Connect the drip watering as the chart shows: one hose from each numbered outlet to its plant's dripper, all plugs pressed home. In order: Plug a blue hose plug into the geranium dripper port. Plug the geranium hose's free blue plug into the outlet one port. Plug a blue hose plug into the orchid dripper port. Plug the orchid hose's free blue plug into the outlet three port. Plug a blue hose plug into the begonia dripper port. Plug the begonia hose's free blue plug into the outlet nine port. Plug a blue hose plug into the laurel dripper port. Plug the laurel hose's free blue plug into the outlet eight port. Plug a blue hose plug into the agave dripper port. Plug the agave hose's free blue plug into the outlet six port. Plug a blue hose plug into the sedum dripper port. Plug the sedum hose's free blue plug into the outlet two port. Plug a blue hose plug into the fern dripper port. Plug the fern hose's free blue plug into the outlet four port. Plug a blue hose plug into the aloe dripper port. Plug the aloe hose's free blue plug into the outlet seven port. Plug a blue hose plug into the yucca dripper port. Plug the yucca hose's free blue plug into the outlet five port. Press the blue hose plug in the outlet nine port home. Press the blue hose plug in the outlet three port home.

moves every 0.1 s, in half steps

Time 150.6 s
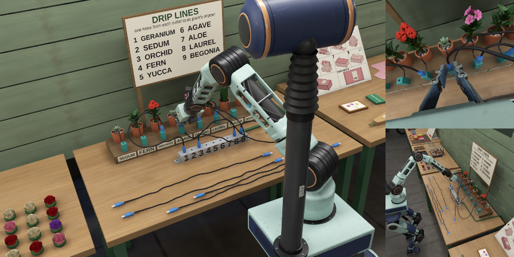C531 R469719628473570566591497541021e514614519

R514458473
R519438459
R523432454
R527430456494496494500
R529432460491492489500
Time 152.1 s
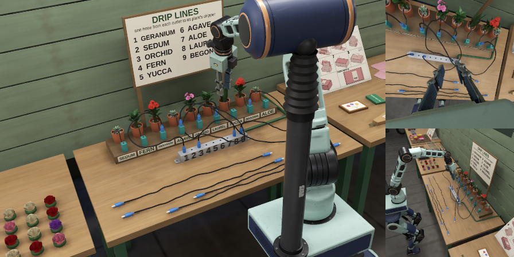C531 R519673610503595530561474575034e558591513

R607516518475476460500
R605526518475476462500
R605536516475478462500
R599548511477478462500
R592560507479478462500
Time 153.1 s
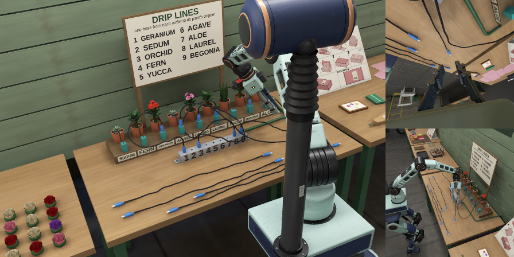C531 R568704614561579502510490599034e554612539

R542608499486486477500e489562547
R534602498489488481500e487560539
R524584500493492487500
R518564499
R514550499500498500500
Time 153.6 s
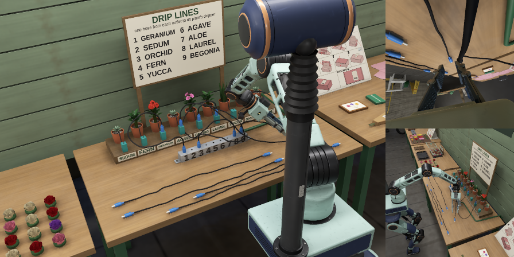C531 R577729614572570500501500600034e552627549

R508526501
R502508500
hold
hold
hold
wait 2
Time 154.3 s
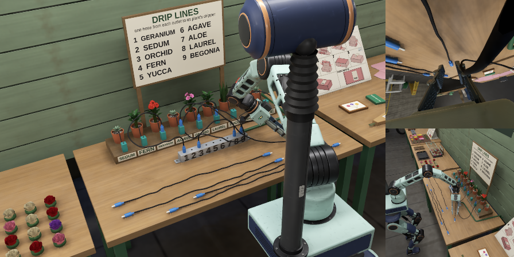C531 R578732614572570501500499600034e552629550

R520506501500496500500
R540512503502494500487
R544518501
R538520503500498500500
R528520502
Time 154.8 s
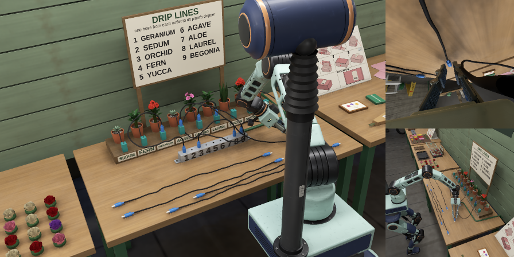C531 R587736615572570503496499600021e555628550

R520520499
R510516499
R504514500
hold
hold
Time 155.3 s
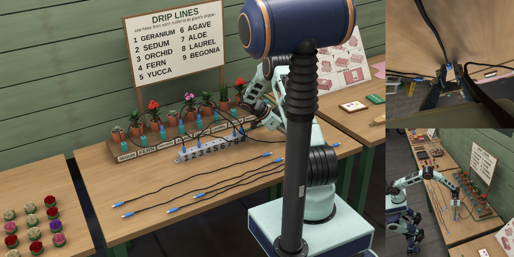C531 R589740615572570503496499600021e556631551

R500502500500500500479
hold
hold
hold
hold
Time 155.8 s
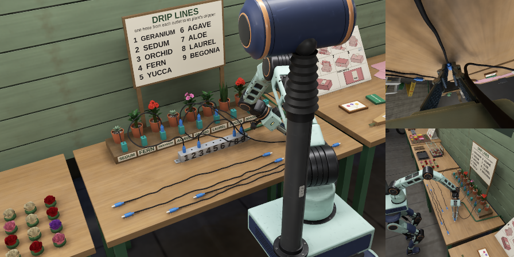C531 R589740615572570503497499600013e556631551

hold
hold
hold
R494478498
R486452493500500502500
R469432484500504506500
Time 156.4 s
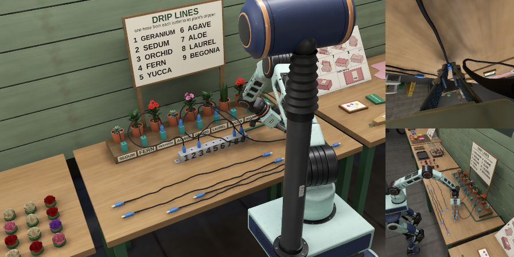C531 R587735614571570504496499600012e556627549

R454426473501510510500
R438422465503516518500
R427418459502524526500
R425422456506530532500e527440454
R423430456509532537500
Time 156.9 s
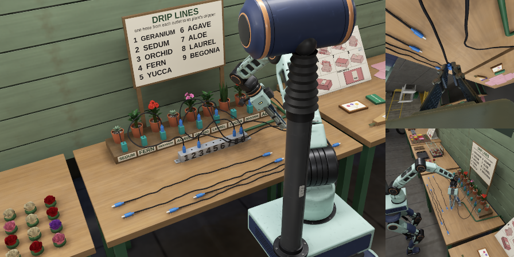C531 R570714605556583497514495599012e559610537

R427438459515534539500
R427442461519536540500
R427446461521536540500
R428452465525534540500
R430460469527534540500
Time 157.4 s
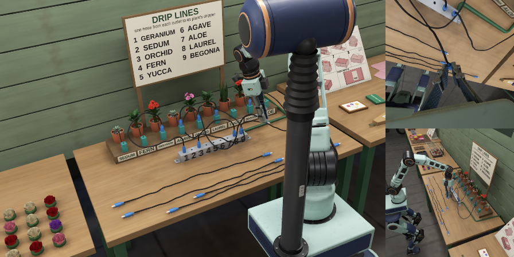C531 R551699594522598503547487587012e564593518

R428468471529532540500
R425478478531532540500
R425490486533530541500
R426510501535528541500
R431530515537528539500
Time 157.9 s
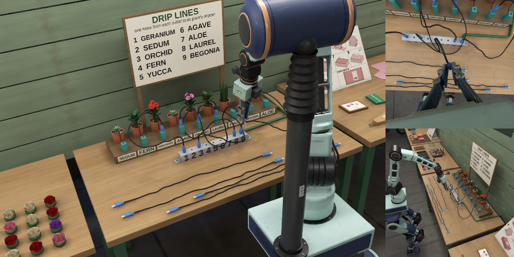C531 R530695589490594532574486565012e564584497

R442546530537526539500
R449560538537524541500
R455570543535520539500
R460576547534518535500
R470574550524512524500
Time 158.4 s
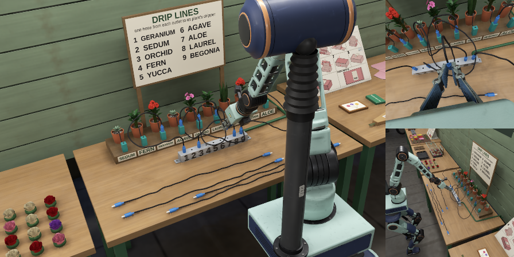C531 R516711599470570564589497545012e557589510

R476568548515508513500
R479558543508504507500
R482546533
R493526520
hold
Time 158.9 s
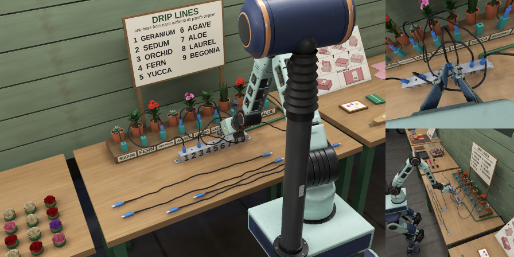C531 R511725609468563570591500542012e552601527

R500500500
hold
hold
hold
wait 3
R505478490
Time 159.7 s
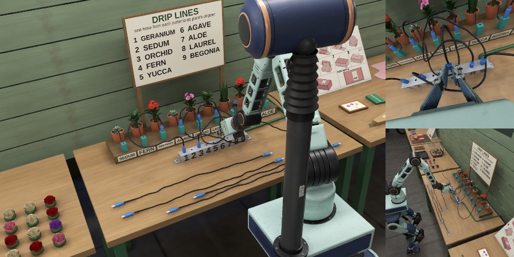C531 R511724609468564570591500542012e552601527

R507456480
R512438467
R515430457
R520422447
R522424439
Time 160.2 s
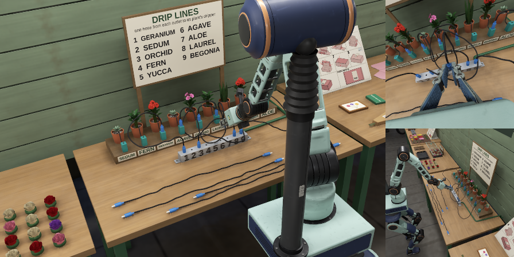C531 R515706598468563570591500542012e557589508

R522432439
R522444445
R514468467
R505490488
hold
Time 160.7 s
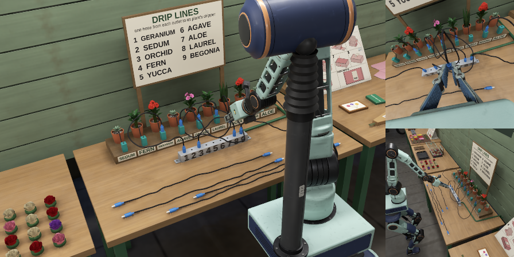C531 R519696588468564570591500542012e561582489

hold
hold
hold
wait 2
R493474516
R485448535
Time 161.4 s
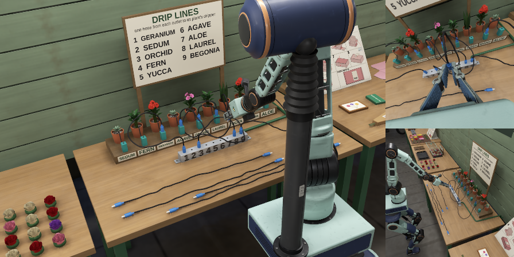C531 R518692591468563570591500542012e561582488

R478438551
R471442564
R469464572
R471490572
R478524561
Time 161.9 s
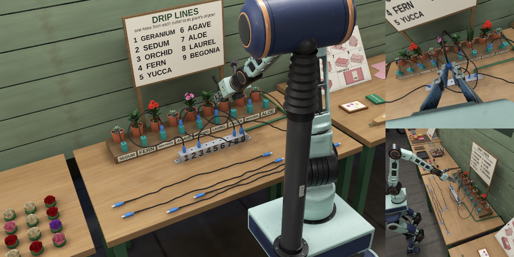C531 R511683609468564570591500541012e560583494

R485546541
R493536520
R498514506
hold
hold
hold
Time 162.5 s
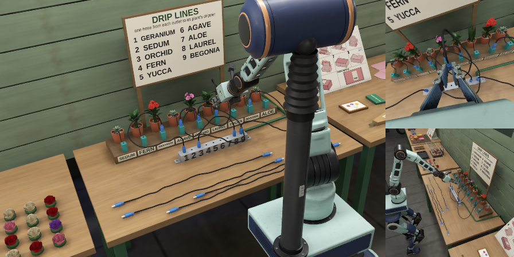C531 R509689613468564570591500542012e557586503

hold
hold
R500500500500490500500
R502500500500480500500
R504502500500478502500
R502502500500478502500
